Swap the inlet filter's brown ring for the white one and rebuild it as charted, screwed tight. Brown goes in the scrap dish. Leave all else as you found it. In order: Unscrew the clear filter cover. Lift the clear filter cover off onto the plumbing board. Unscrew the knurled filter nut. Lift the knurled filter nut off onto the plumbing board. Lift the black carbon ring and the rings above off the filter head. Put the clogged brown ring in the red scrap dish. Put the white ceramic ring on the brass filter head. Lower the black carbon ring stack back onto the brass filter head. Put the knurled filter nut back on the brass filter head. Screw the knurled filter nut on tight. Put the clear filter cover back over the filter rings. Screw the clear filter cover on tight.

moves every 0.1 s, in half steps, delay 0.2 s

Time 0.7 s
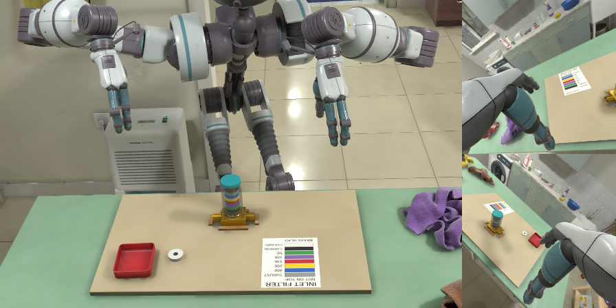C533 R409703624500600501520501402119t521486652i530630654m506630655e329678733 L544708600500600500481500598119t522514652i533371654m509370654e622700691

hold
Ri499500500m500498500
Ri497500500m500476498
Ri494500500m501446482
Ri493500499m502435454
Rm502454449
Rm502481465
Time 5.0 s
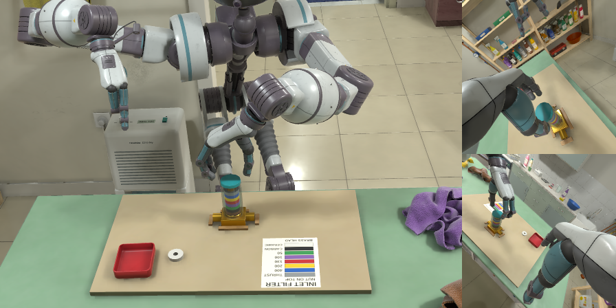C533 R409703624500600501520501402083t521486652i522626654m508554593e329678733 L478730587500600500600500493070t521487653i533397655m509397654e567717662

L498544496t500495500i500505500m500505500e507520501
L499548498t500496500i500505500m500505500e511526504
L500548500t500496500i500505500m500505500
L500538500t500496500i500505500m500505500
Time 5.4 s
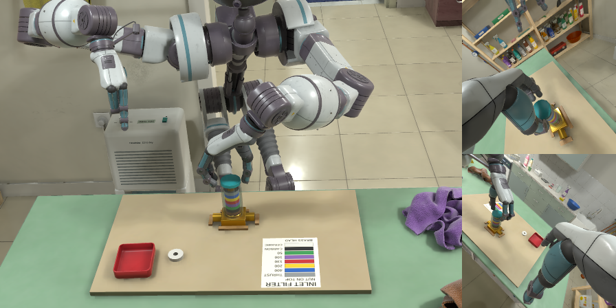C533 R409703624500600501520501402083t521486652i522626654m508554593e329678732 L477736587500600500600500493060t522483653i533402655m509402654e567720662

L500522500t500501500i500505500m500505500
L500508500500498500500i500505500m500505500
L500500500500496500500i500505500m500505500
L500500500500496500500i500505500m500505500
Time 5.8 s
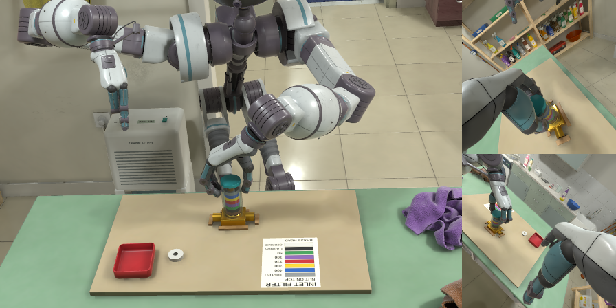C533 R409703624500600501520501402083t521486652i522626654m508554593e329678732 L477743587500600500600500493052t521482653i533408655m509409654e568724663

Li500501500m500505500
L502500499500498500500t500493499i500503499m500502499
Lt501481497i499508498m500506497
Lt502471495i499513497m500511496
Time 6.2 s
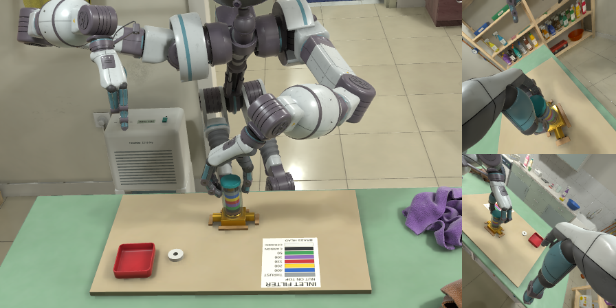C533 R409703624500600501520501402083t521486652i522626654m508554593e329678733 L477743587500600500600500495050t521483653i533412655m509413655e569725663

L501500502500496500500t503470494i498515496m500513495
L500498500500478500500t503470494i498517496m499515496
L500498500500456500500
L502500499498432501500e563502517
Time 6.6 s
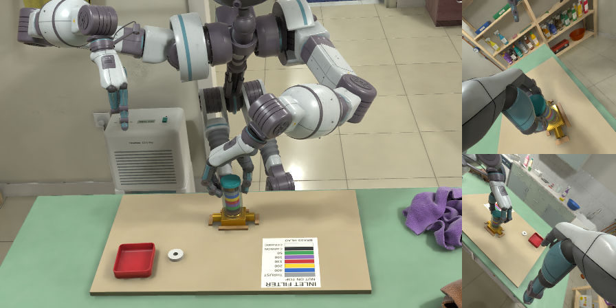C533 R409703624500600501520501402083t521486652i522626654m508554593e329678732 L477743586500600500600500499045t520479653i534412654m509413654e570725663

L502500499498416501500t508470494
L502500499498410501500
L502500499498408501500e536492512
L502500499498408501500
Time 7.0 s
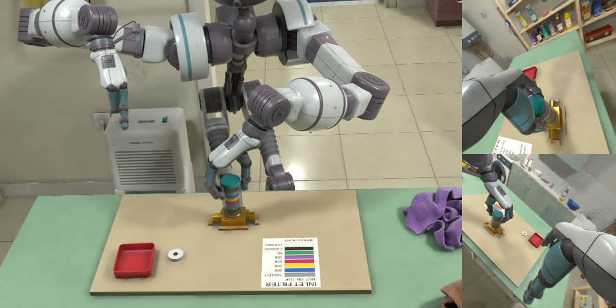C533 R409703625500600501520501402083t521486652i522626654m508554593e329678733 L477743587500600501589500546045t517479653i534413654m508413654e580725666

L500500500500408500500
L499500503499406498500
L499500503499402498500
L498498501499394498500e440464482
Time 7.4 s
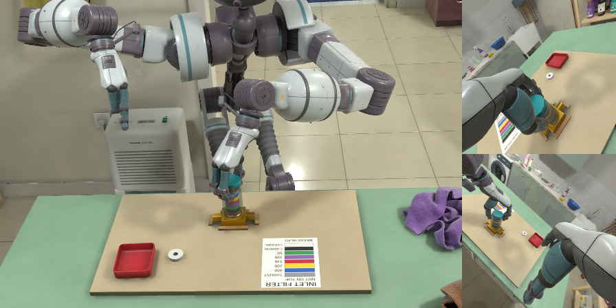C533 R409703624500600501520501402083t521486652i522626654m508554593e329678732 L478743586499600501543499590045t521479653i534413655m508415654e584722668

L498498501499388498500
L495498503498388496500e406436478
L495500503500388496500e401392487
L496500502500388496500e389372495
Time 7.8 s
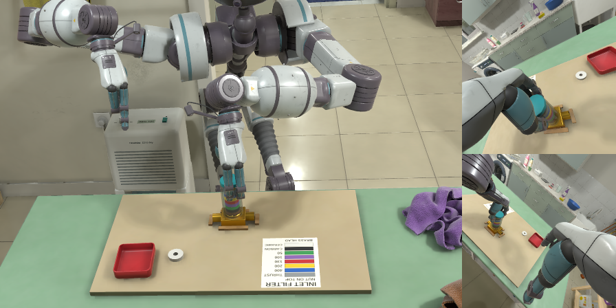C533 R409703624499600501520501402083t521486652i522626654m508554593e329678733 L478743586498600501470499595045t520479653i534413655m508415654e574717664

Re500500500 L496500502500386496500e376380505
L498500501501386497500t506471494m501512496e367408509
L496500500501394497500t503486498i499507498m500506498e366424517
L496500500503404496500t499500500i500500501m499500500e368438525
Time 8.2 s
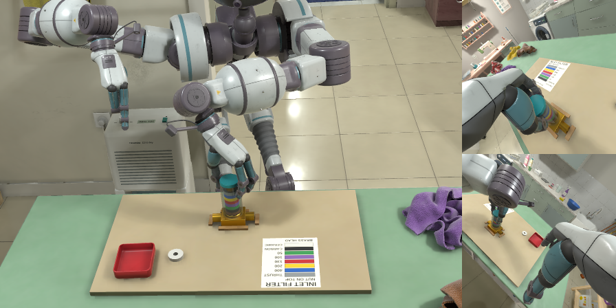C533 R409703625499600501520501402083t521486652i522626654m508554593e329678732 L478743587499600500410499545045t520479653i534413655m508415654e553695663

L496500500503412496500t500501500i500499500e369450531
L497498499501424497500m500501500e379466530
L497496499500444500500t501501500m501500500e402476526
L496494500500488500500t501502500i500499500m501500500
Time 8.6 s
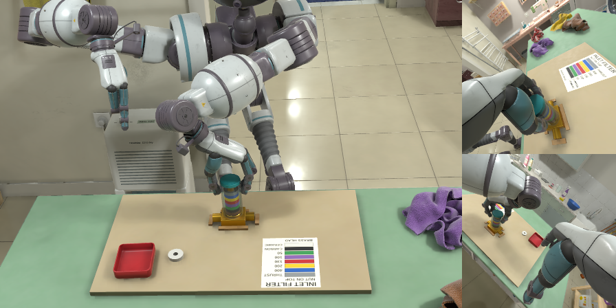C533 R409703624499600501520501402083t521486652i522626654m508554593e329678733 L478743587500600500402500479048t519481653i534411655m507412655e527682666

L496496502500534500500t501505500i500494500m500496499e526474503
L499498503500574500500t501506500i499488500m500489499e590476489
L500500500501598502500t501503500m501488499e632492484
L499500498501610502500t501500500i500496500m501493500e647520479
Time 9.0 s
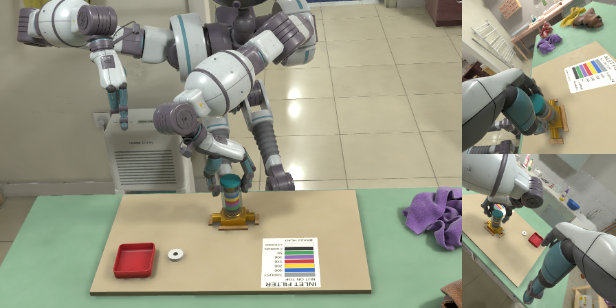C533 R408703624500600501520501402083t521486652i522626654m508554593e329678733 L478743587500600500402500480056t520484653i534407655m508408655e519676670

L500500500501614502500t501498500m501500500e654546480
L501498497499614503500t500498500
L502500499499612503500i500501500e639528505
L501498502499612503500t500499500
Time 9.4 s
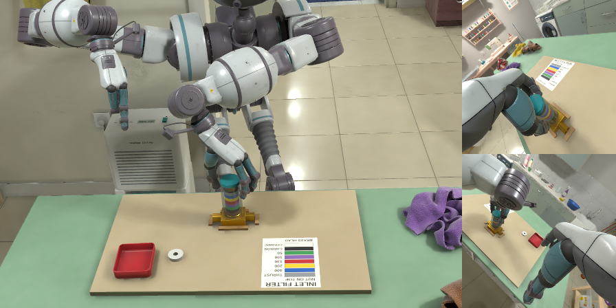C533 R409703624500600501520501402083t521486652i522626654m508554593e329678733 L478742587501600501417500555064t521485653i534400655m509400654e546679666

L501502502501612502500
L502504499501610502500e611534519
L502504499502606504500
L502502499502598504500e575548513
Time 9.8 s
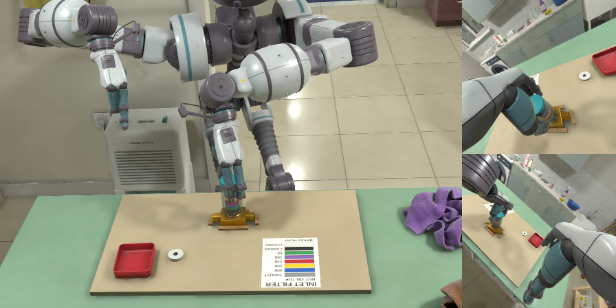C533 R409703625500600501520500402083t521486652i522626654m508554593e329679733 L478742587501600500481500598063t521484653i534401655m509401654e572685668

L502504499502590504500
L500504500502584504500
L500506500504580503500e519554498
L501504497503578501500
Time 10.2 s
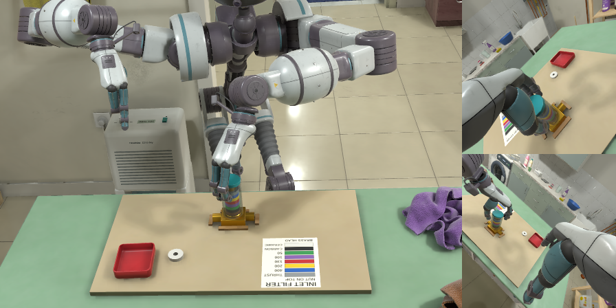C533 R409703624500600501520501402083t521486652i522626654m508554593e329678733 L478742587501600499548500588063t521484653i534401655m509401654e587693671

L499502498503580501500t500498500i500503500m500502500
L499502498503582501500t500495500i500505500m500505500
L499504498503582501500i500505500
L497504499503578501500t500496500i500506500m500505500
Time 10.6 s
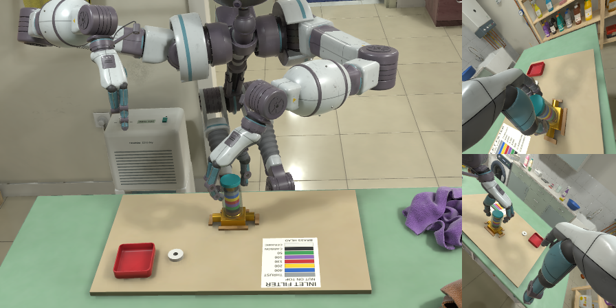C533 R409703624500600501520501402083t521486652i522626654m508554593e329678733 L478742587501600499587500549060t521483653i534402655m509402654e588704670

L498504501503570501500t500496500i500506500m500505500
L498502501503550501500t500496500i500506500m500505500
Lt500501500i500501500m500505500
L498500501502506499500t500495499i499503499m500501499
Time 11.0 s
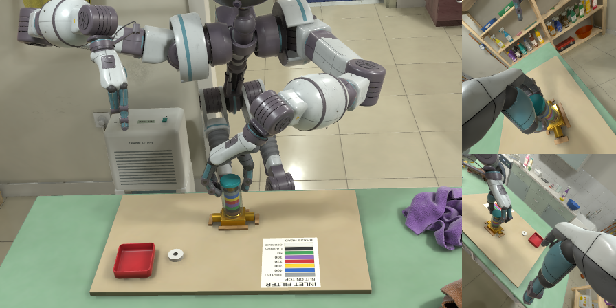C533 R409703624500600501520501402083t521486652i522626654m508554593e329678733 L478742587499600499600501499049t522478653i534408655m509408654e577713665

Lt500483497i499508498m500505498
Lt501472494i499514497m500510496
L500500500502488499500
L500500500502466499500t502476495m499511497
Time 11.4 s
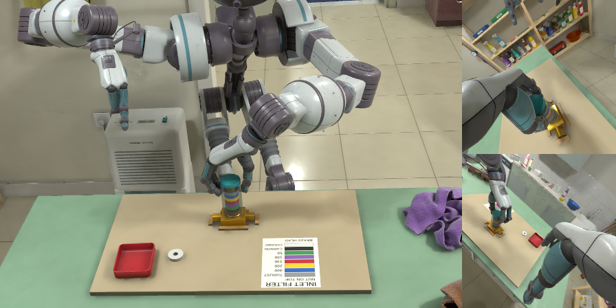C533 R409703624500600501520501402083t521486652i522626654m508554593e329678733 L478742587500600500600500493046t522477653i534410655m509410654e573714664

L500500500500444500500t502478496i498512498m499510498e560474518
L500500500498428501500t502479496i498511498m499509498
L500500500498418501500t502480496i498510498m500508498e563446526
L500500500498418501500t502481497
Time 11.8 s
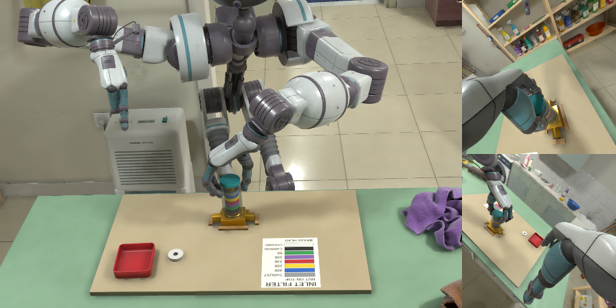C533 R409703624500600501520501402083t521486652i522626654m508554593e329678733 L478742587500600501598500521045t521476653i534411655m509411654e579712666

L500500500498420501500
L500500500500422500500i499510498m500507498
L500500500500420500500i499509498e495466504
L500500500499418498500
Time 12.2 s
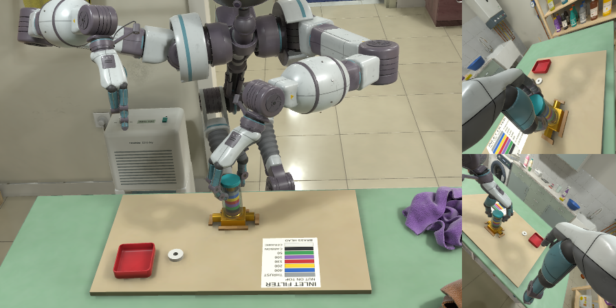C533 R409703624500600501520501402083t521486652i522626654m508554593e329678733 L478742587500600500570500571046t521477653i534411655m509411654e589701670

L499500498497414499500
L497500499499406498500
L497500499499400498500e422458484
L497500499498394496500
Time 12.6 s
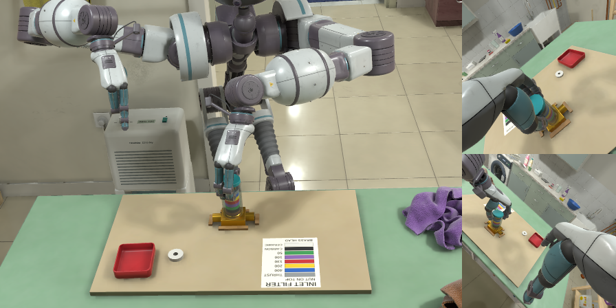C533 R409703624500600501520501402083t521486652i522626654m508554593e329678733 L478742587499600500519500598046t521477653i534411654m509411654e586693671

L497498499500388496500t504482497e384472479
L499498498500386496500
L497498499500386496500e368496483
L498498501501386497500
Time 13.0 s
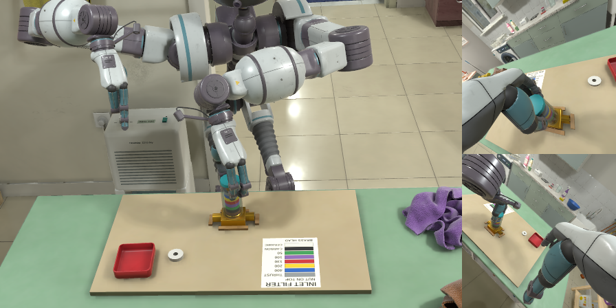C533 R409703624499600501520501402083t521486652i522626654m508554593e329678733 L478742587498600500445499584046t520477653i534411654m509411654e568687667

L498500501501388497500t503486498i499507499m500505499e369504493
L498502501503398496500t501495500i500502500m500502500e367472509
L496502502502408495500t500501500i500499500m500499500e363448525
L498500501503416496500e371458532
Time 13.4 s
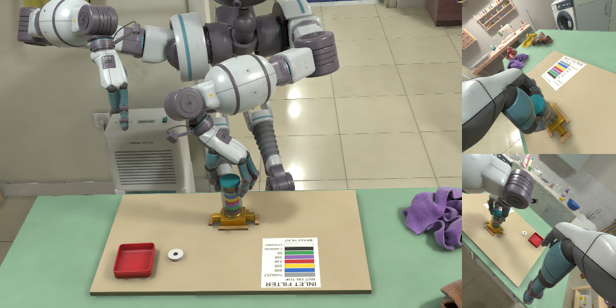C533 R409703624499600501520501402083t521486652i522626654m508554593e329678733 L478742587498600500402498519046t521477653i534411655m509410654e544688664

L498500501501428497500t501500500i500499500m500499500e384476530
L497498499500458500500t501501500i500499500e421482524
L497496499500504500500t501503500i500497500m500497500e486478513
L501496502500548500500t501506500i499492500m500494500e551472496
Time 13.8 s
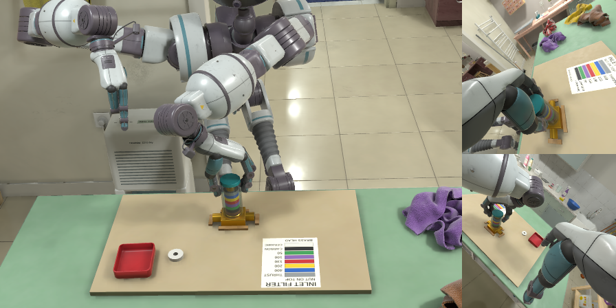C533 R409703624500600501520501402083t521486652i522626654m508554593e329678733 L478743587500600500406500465050t520479653i534409655m509408654e519680669

L503500501502582499500t501504500i499491500m500493500e602480487
L500498500501598502500i500495500m500495500e635502481
L498502501501604502500m500499500e646532477
L500500500499606503500i500501500e647550479
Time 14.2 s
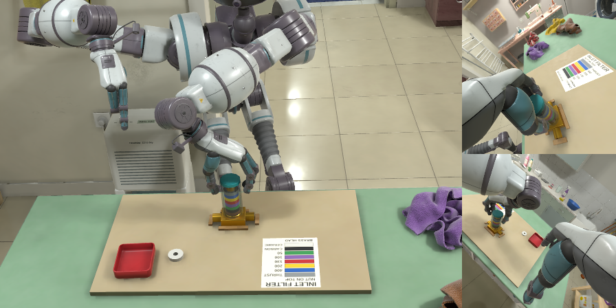C533 R409703625500600501520501402083t521486652i522626654m508554593e329678733 L478742587501600501400501503063t521484653i533400655m509401654e525675669

L502498499499606503500
L502498499499604503500
L501500502499604503500t500499500
L499502503501606502500e614518517
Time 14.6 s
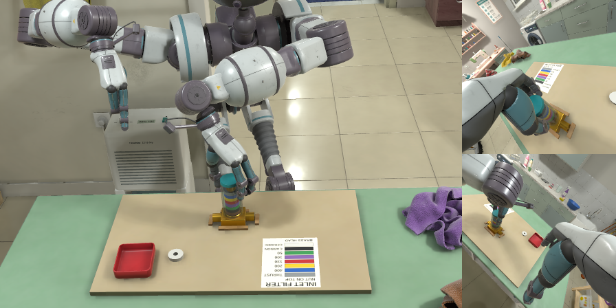C533 R409703624500600501520501402083t521486652i522626654m508554593e329679733 L478742586501600500429500570063t521484653i534400655m509401654e553681666

L502502499501606502500
L502502499502602504500e597536518
L502504499502594504500
L502502499502590504500
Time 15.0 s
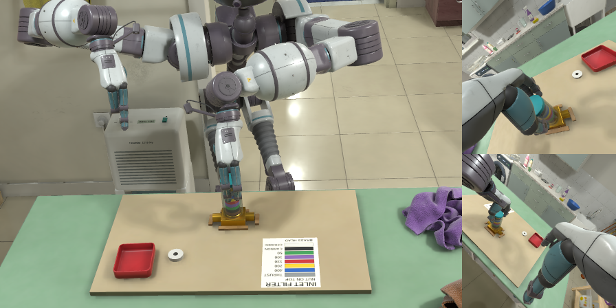C533 R409703624500600501520501402083t521486652i522626654m508554593e329678733 L478742587502600500496500600062t522483653i534400655m509401654e576684669

L500502500502584504500e544556504
L502502499502580504500
L501502497502578504500
L501502497504578503500e492558488
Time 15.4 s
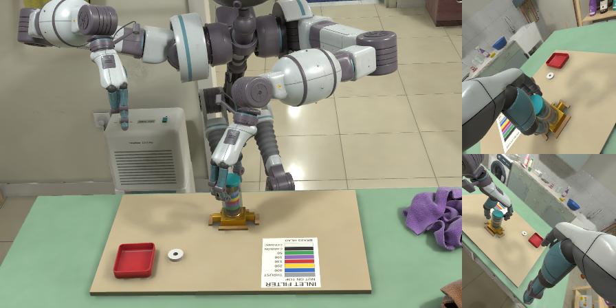C533 R409703624500600501520501402083t521486652i522626654m508554593e329678733 L478742587501600500555500583062t522483653i534400655m509401654e588694671

L499504498503578501500e471570481
L499502498503580501500t500496500i500504500m500504500e450578475
L500506500503584501500t500495500i500505500m500505500e431574471
L500504500503584501500i500505500m500505500
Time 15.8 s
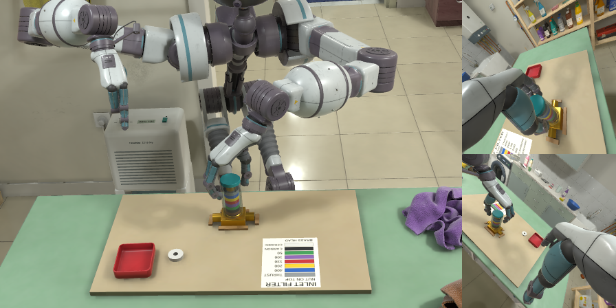C533 R409703624500600501520501402083t521486652i522626654m508554593e329678733 L478741587500600499591500542062t522483653i534401655m509401654e587706669

L498502501503572501500t500496500i500505500m500505500
L498500501502554499500t500496500i500505500m500505500
L498500501502528499500i500505500m500505500
L498500501502510499500t500499500i500501500m500500499
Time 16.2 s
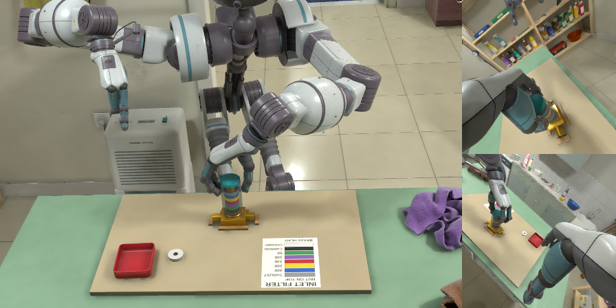C533 R409703624500600501520501402083t521486652i522626654m508554593e329678733 L478742587499600499599501489050t522478653i534407655m509408654e573716664

Lt500491499i500503499m500502499
Lt500484497i499506498m500505498
L500502500501494497500t501482496i499508498m500507498
L500500500501474497500t501482497i499509499m500509499
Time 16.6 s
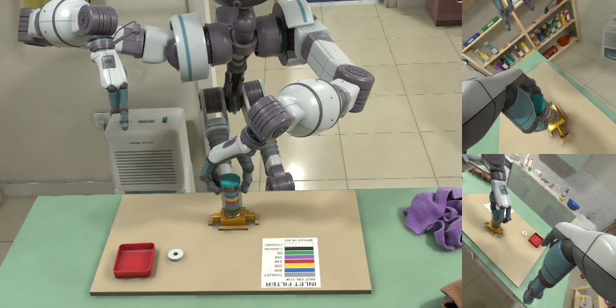C533 R409703624500600501520501402083t521486652i522626654m508554593e329678733 L478742587499600500598501481048t522477653i534409655m509409654e568716663

L500500500500452500500m500508499e558496515
L500500500498432501500i499509499e578474521
L502500499498418501500
L500502500500414500500
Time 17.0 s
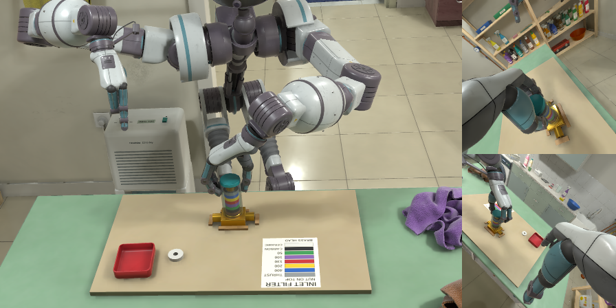C533 R409703624500600501520501402083t521486652i522626654m508554593e329678733 L478742587500600500600500504046t521477653i534410655m509410654e574716664

L500502500498418501500e550454521
L500502500498420501500
L500502500498418501500e516460510
L500500500500418500500e496482500
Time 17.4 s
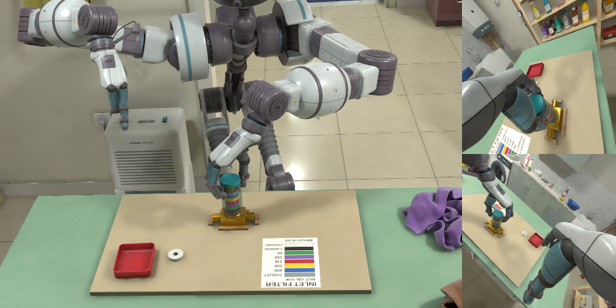C533 R409703624500600501520501402083t521486652i522626654m508554593e329678733 L478742587500600500581500559046t521477653i534410655m509410654e587708669

L499500498500416500500
L499500498499412498500
L498500501499408498500e446452488
L498500501499402498500
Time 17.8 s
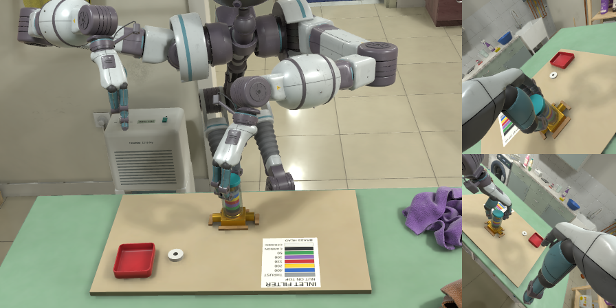C533 R409703624500600501520501402083t521486652i522626654m508554593e329678733 L478742587499600501534500594046t521477653i534410655m509410654e588702670

L499500498499396498500t503481497
L499500498500394496500e394476477
Re498502501 L497500499500394496500e382472480
L497498499501394497500e374452491
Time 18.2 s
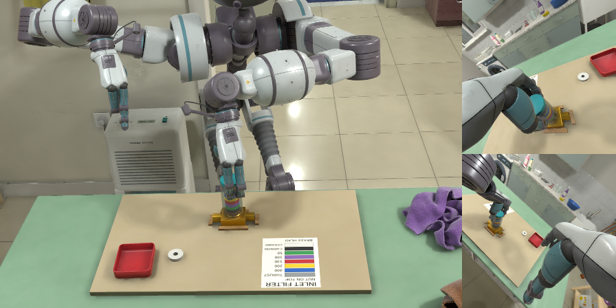C533 R409703625499600501520501402083t521486652i522626654m508554593e329678733 L478742587498600500465499594046t521477653i534410655m509410654e575694667

L497498499501394497500e372460496
L497496499503394496500e370484497
L498498501503398496500e372480505
L499498503503406496500e372456518
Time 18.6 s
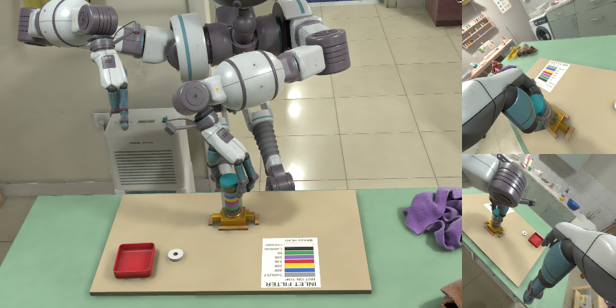C533 R409703625499600501520501402083t521486652i522626654m508554593e329678733 L478742587499600499411499545046t521476653i534410655m509410654e552687664

L499496503501412497500e372450529
L500494500501424497500e378464533
L499494498502438499500e390484530
L499492498500462500500e428492521
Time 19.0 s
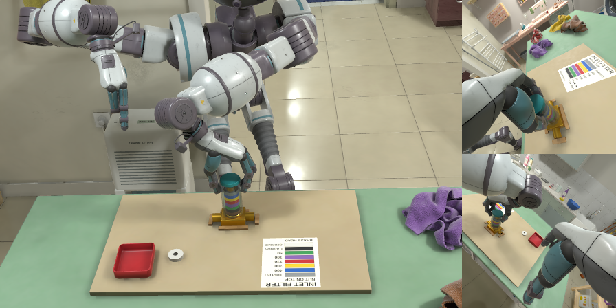C533 R409703625499600501520501402083t521486652i522626654m508554593e329678733 L478742587500600500402500480046t521476653i534410655m509410655e527680667

hold
hold
hold
L498496501t503484497
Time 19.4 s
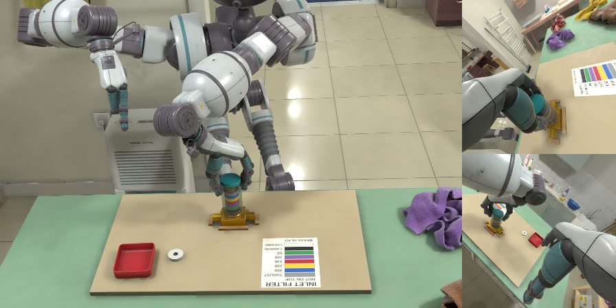C533 R409703624500600501520501402083t521486652i522626654m508554593e329678732 L478741587500600500409500459046t521476653i534410655m509410655e513678671

L498498501t501493499i499504499m500503499
L498500501t499500500i500499500m500499500
L500502500500502500500t500501500
L500502500500520500500e527490496
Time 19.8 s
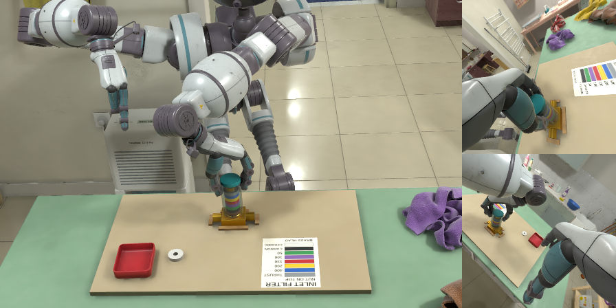C533 R409703624500600501520501402083t521486652i522626654m508554593e329678733 L478741587500600500409500459047t522477654i534409655m509409655e512678671

L500502500500542500500t500501500i500499500m500499500e555478494
L500502500501570502500t500502500i500498500m500498500e592474490
L500502500501592502500t500506500i500495500m500495500e625490483
L500498500501604502500t500506500i500494500m500492500e645516478
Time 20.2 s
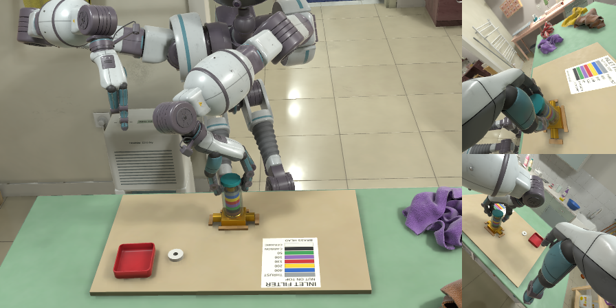C533 R409703624500600501520501402083t521486652i522626654m508554593e329678733 L478742587501600500402501478050t522478654i534407655m509407655e517676670

L500500500499604503500t500504500m500494500e647550475
L500500500499604503500t500501500m500498500e640542487
L502502499499604503500
L500500500501604502500
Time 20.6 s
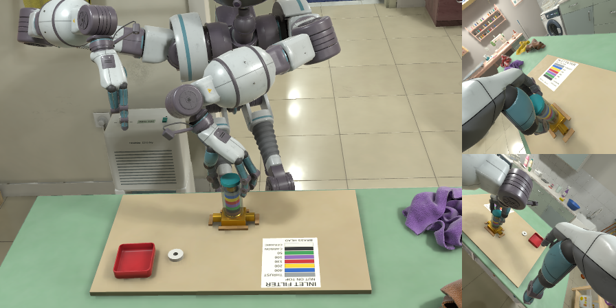C533 R409703624500600501520501402083t521486652i522626654m508554593e329678733 L478741587500600500413500549063t521484654i534401655m509400655e544679666

L501504502501604502500e614510517
L501506502501604502500
L503506501502602504500
L502506499502598504500e589546515
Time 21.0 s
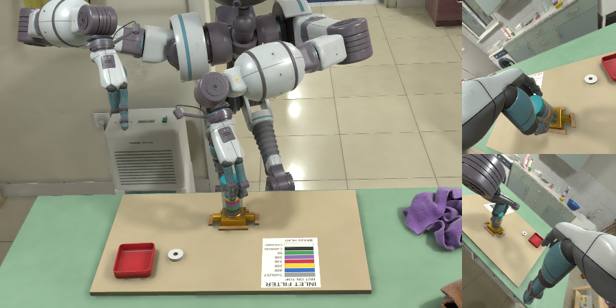C533 R409703625500600501520501402083t521486652i522626654m508554593e329678733 L477741587501600500469501595063t521484654i534401655m509400655e568682668

L504504498502594504500
L502504499504588503500
L502506499504582503500e530558499
L499506498504580503500
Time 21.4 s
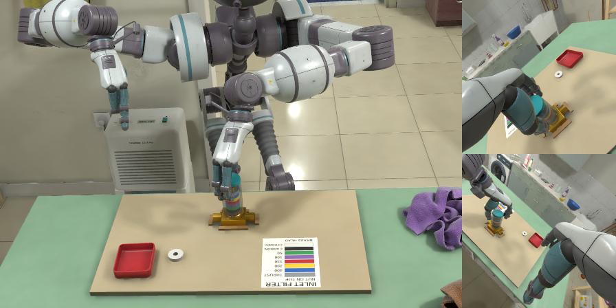C533 R409703624500600501520501402083t521486652i522626654m508554593e329678733 L478741587501600499538500593063t521484654i534401655m509400655e585689671

L499504498504580503500
L500504500504580503500
L500506500503582501500t500496500i500504500m500504500e458580476
L500506500503584501500t500494500i500505500m500506500e433580470
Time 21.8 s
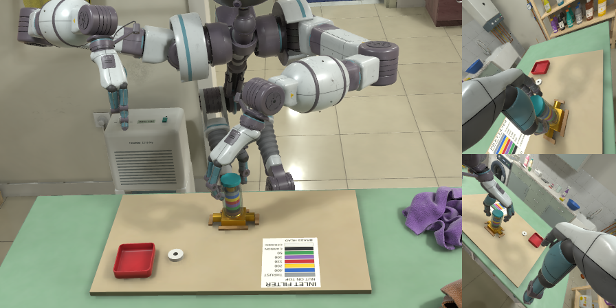C533 R409703624500600501520501402083t521486652i522626654m508554593e329678733 L478741587501600499582500557063t521484654i534401655m509400655e589701670

L497508499504584500500i500506500m500506500
L496504500504574500500t500496500i500506500m500506500
L495504503504556500500t500496500i500506500m500506500
L497502504502530499500t500501500i500506500m500506500
